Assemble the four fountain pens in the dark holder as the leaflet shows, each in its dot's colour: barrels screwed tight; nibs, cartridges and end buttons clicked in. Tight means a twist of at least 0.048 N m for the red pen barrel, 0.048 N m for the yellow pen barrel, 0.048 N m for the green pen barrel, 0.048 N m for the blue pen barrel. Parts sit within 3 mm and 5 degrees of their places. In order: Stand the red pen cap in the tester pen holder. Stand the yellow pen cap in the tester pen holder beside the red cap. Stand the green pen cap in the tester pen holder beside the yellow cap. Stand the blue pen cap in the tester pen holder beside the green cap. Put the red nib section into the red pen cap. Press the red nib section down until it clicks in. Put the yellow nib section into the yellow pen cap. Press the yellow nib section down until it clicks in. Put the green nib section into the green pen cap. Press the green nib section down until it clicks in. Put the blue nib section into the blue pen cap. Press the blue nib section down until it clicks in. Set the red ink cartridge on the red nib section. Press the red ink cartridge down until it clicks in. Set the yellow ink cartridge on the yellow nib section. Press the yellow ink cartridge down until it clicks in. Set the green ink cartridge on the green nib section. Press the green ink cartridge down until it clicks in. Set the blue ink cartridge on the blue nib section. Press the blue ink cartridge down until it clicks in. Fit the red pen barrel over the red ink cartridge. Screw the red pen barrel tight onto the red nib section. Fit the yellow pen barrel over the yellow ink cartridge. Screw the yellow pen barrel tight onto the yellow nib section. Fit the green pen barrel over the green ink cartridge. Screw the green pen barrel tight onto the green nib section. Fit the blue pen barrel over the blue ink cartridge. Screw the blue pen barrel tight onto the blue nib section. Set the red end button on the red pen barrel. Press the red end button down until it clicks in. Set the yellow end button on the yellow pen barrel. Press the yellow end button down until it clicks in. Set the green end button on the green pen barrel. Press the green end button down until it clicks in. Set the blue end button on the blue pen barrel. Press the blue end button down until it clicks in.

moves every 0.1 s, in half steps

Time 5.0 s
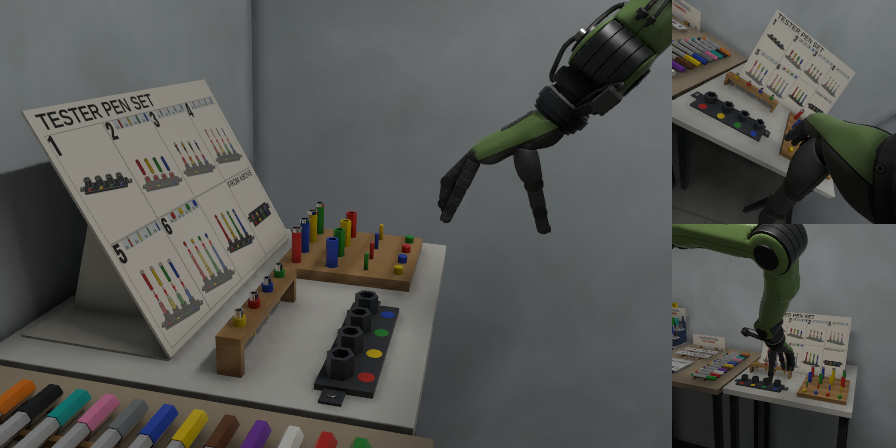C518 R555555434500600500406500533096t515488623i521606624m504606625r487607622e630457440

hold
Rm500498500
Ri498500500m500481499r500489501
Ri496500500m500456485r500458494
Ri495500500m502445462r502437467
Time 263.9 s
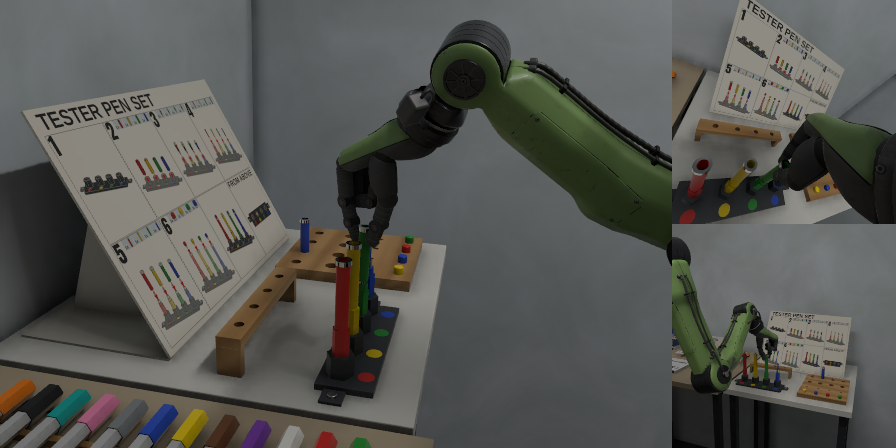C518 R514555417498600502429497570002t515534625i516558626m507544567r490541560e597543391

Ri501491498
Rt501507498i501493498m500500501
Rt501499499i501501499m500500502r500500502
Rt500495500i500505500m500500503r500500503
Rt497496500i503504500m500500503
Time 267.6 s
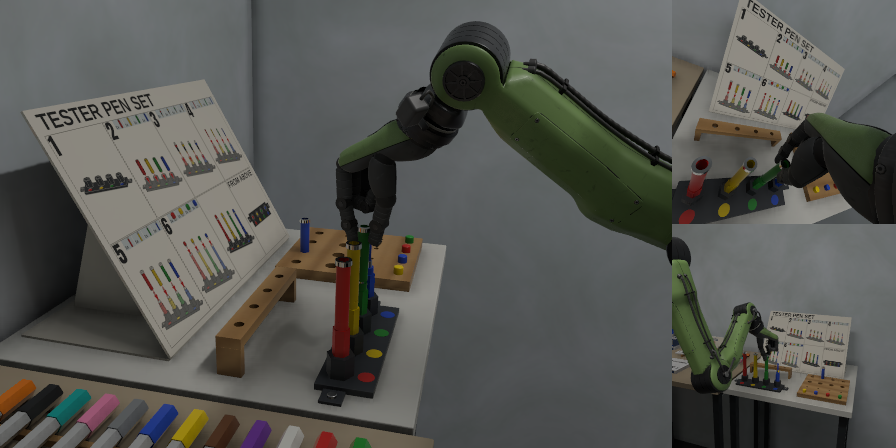C518 R514555417498600502429497570000t510536625i521557627m507544574r490541566e597543391

Rt508507498
Ri497492497
hold
Rt502499499i499501500
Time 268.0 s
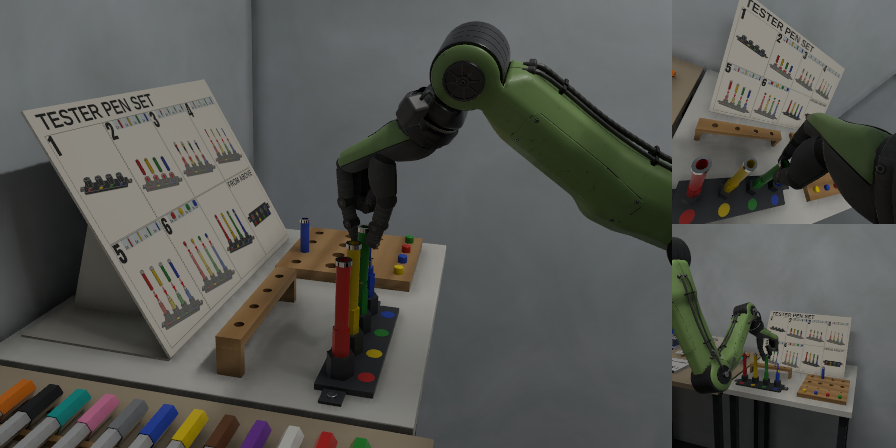C518 R514555417498600502429497570002t515534625i516558626m507544574r490541566e597543391

Rt501496499i499504500
Rt501496500i500504500
Rt496497500i503503500
Rt491500500i508500500
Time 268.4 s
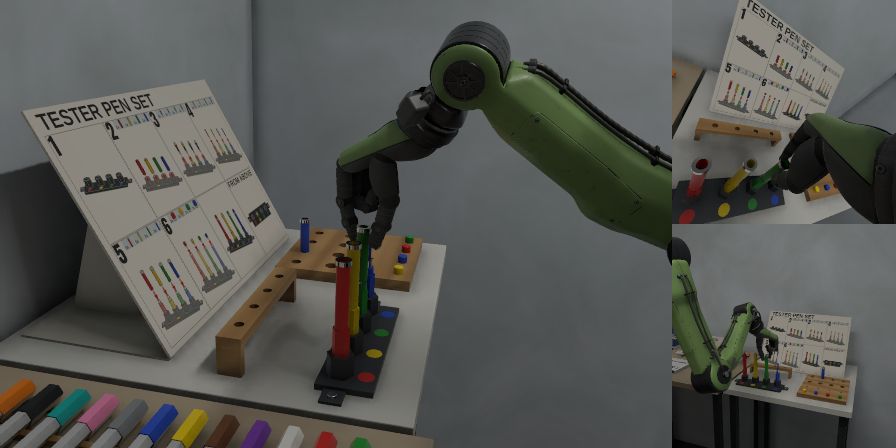C518 R514555417498600502429497570008t516530625i516562626m507544575r490541566e597543391

Rt488504500i511496500
Rt490506500i509494500
Rt497507500i504493500
Rt504509500i498492499
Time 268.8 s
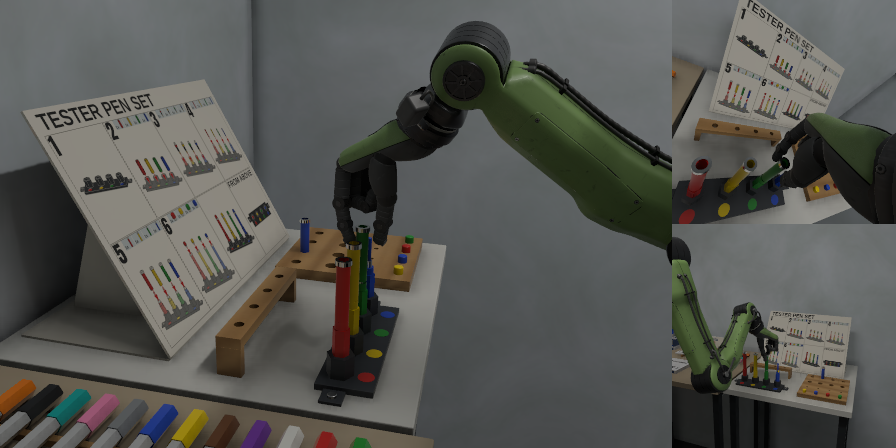C518 R514555417498600502429497570001t503535625i528557626m507544575r490541566e597543391

Rt508509499i495491498
Rt508506499
Rt507504499i496494498
Rt507504499
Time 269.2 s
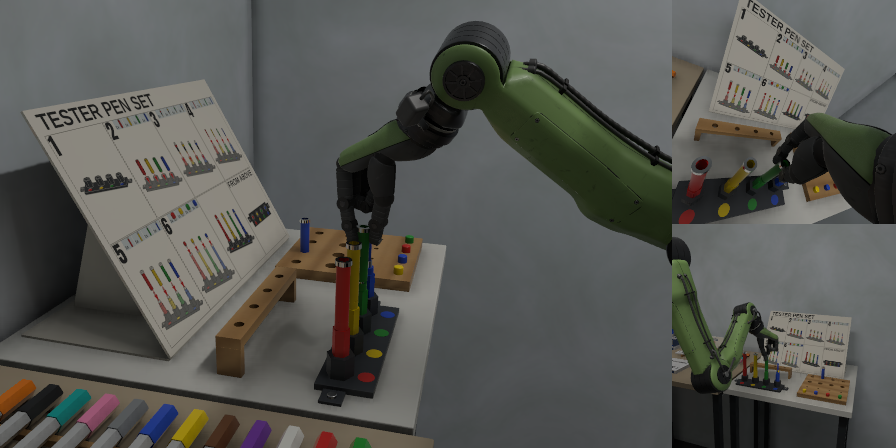C518 R514555417498600502429497570000t507538625i525555627m507544575r490541566e597543391

Rt507505499i496494498
Rt508505498i496494497
Rt508506498i496494497
Rt508507498i496493497
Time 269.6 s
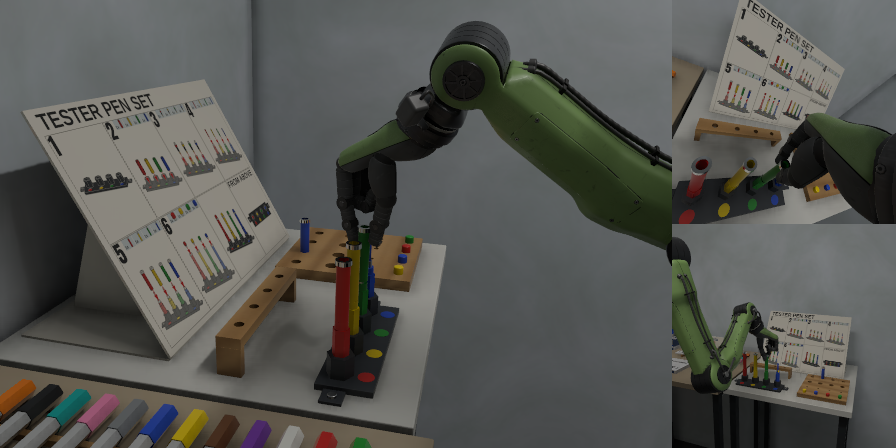C518 R514555417498600502429497570001t511535625i520557627m507544575r490541566e597543391

Rt508508497i497493497
hold
Rt503500500i498500500
Rt502497500i499503500
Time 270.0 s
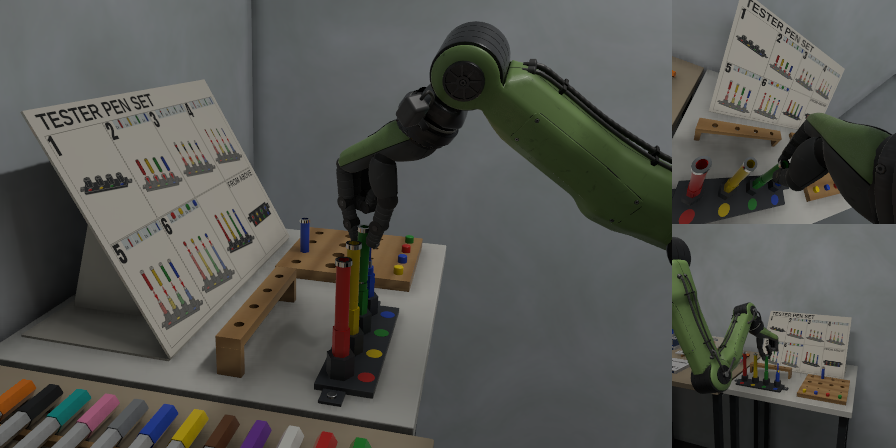C518 R514555417498600502429497570003t516534625i516559626m507544575r490541566e597543391

Rt501496500i499504500
Rt498497500i501503500
R500500500t493499500i506501500
Rt489503500i511497500
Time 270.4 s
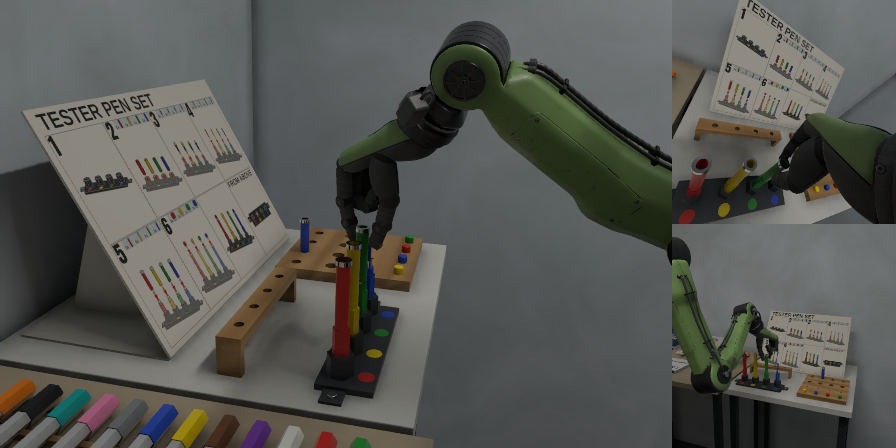C518 R514555417498600502429497570009t514530625i517562626m507544575r490541566e597543391

Rt489506500i511495500
Rt494507500i506494500
Rt501508500i500493499
Rt506509499i495491498
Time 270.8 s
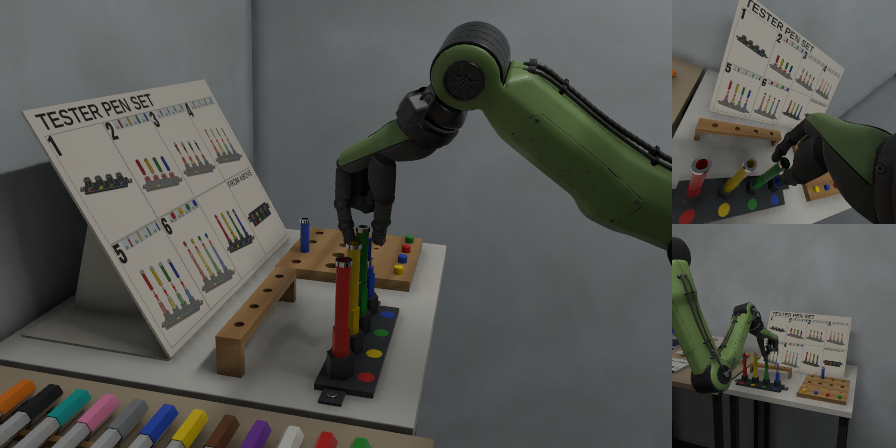C518 R514555417498600502429497570000t504537625i527556626m507544575r490541566e597543391

Rt507508498i495491497
Rt507504499i496494498
hold
Rt508504499i497495498
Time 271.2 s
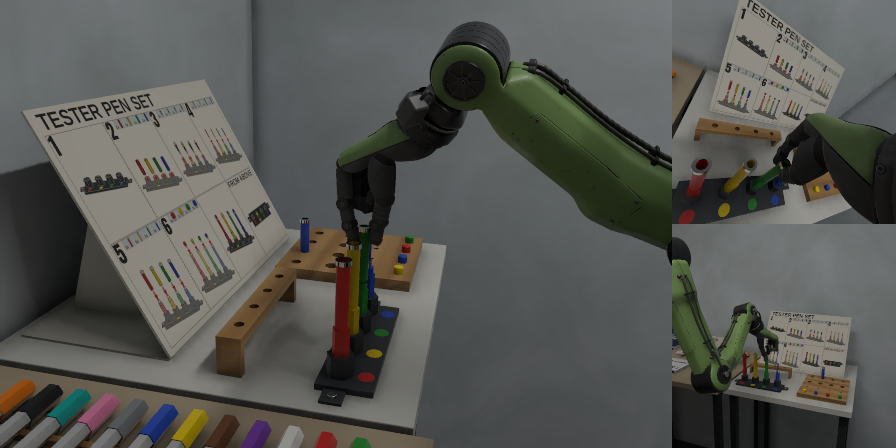C518 R514555417498600502429497570000t507537625i524555626m507544575r490541566e597543391

Ri496495498
Rt508506498i495495497
Rt509507498
Ri496493497
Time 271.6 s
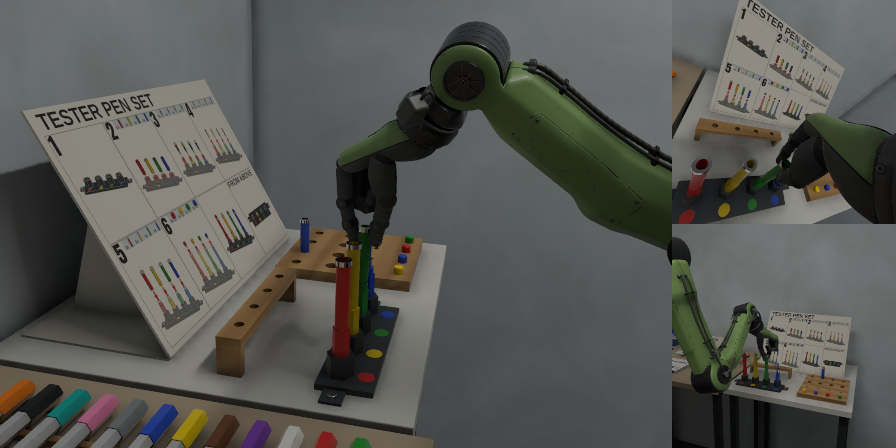C518 R514555417498600502429497570001t511535625i519558626m507544575r490541566e597543391

Rt507508498
Rt506509497
Rt502498499i499502500
Rt501496499i499504500
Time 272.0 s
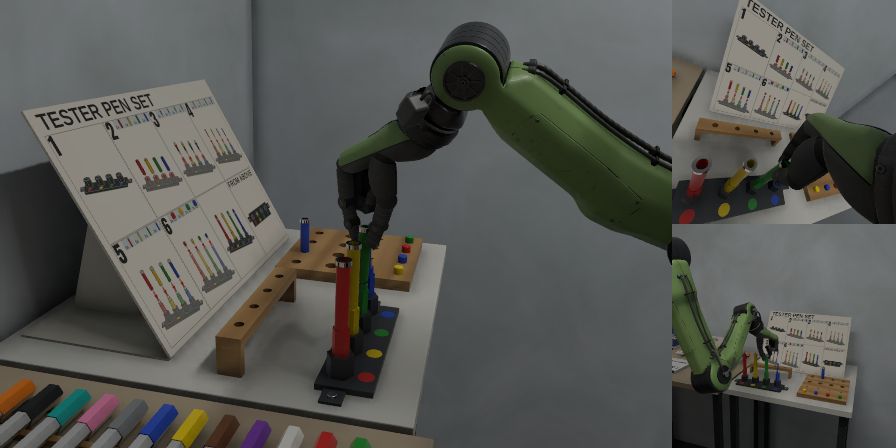C518 R514555417498600502429497570003t516533625i516559626m507544575r490541566e597543391

Rt499496500i500504500
Rt495498500i504502500
Rt490501500i509499500
Rt488505500i511496500
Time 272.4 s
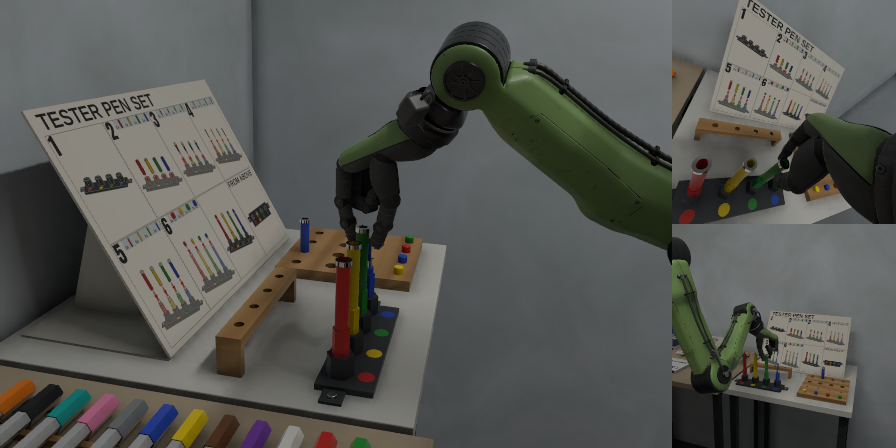C518 R514555417498600502429497570008t511530625i520562626m507544575r490541566e597543391

Rt492507500i508494500
Rt498507500i502493499
Rt505508499i497492498
Rt507509499i495491498
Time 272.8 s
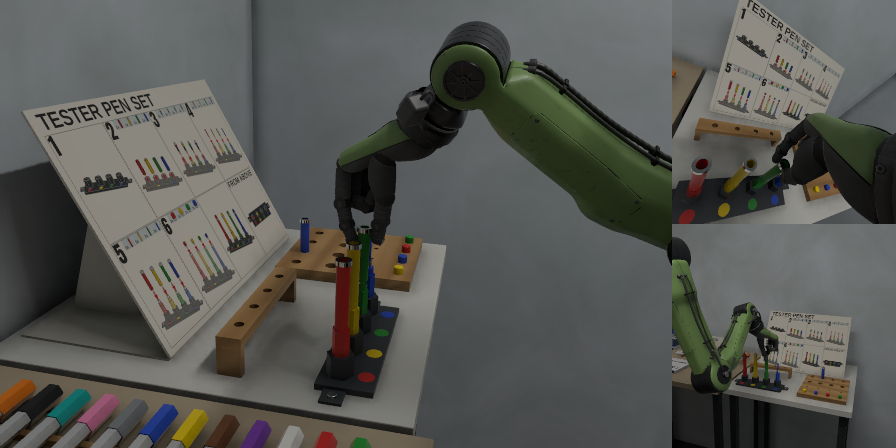C518 R514555417498600502429497570000t505538625i526555626m507544575r490541566e597543391

Rt508505500i497494499
Ri497494499
Ri497494498
Rt507505498i496494497
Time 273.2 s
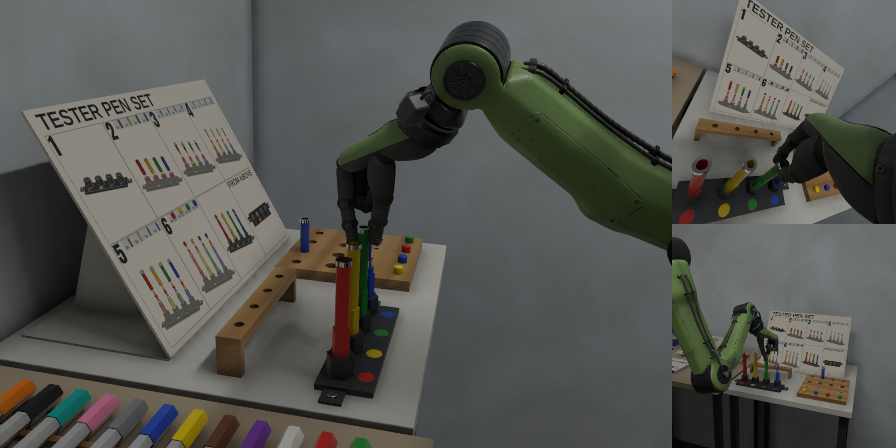C518 R514555417498600502429497570000t507537626i524556627m507544575r490541566e597543391

Rt508505498i495494497
Rt509506498
Ri496493497
Rt508508497
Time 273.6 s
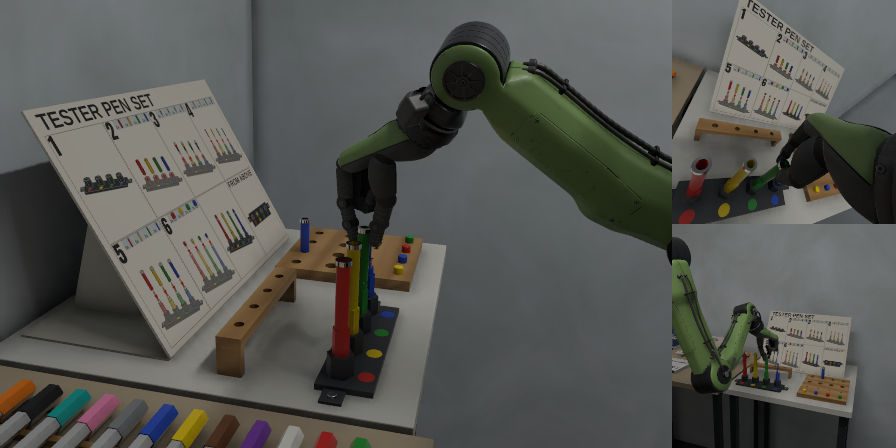C518 R514555417498600502429497570002t511534625i518558626m507544575r490541566e597543391

Rt507509497
Rt503500499i498501500
Rt502497500i499504500
Rt501496500i499505500
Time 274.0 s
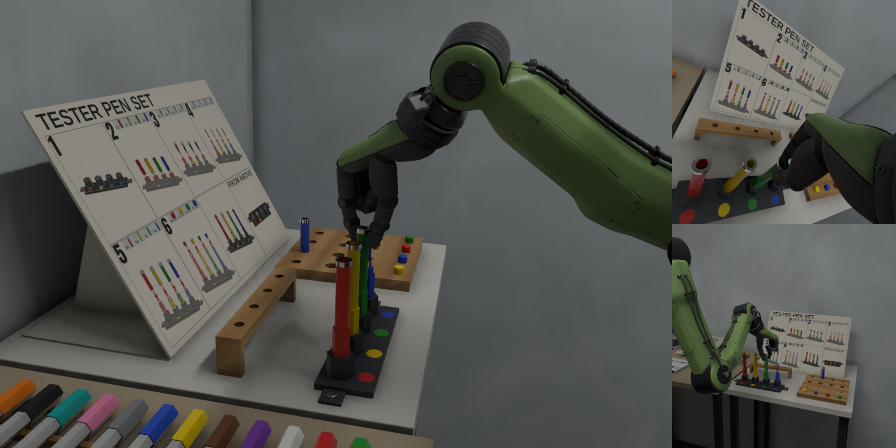C518 R514555417498600502429497570005t516533625i515560626m507544575r490541566e597543391

Rt497497500i502503500
Rt492500500i507500500
Rt488503500i511496500
Rt489506500i510495500
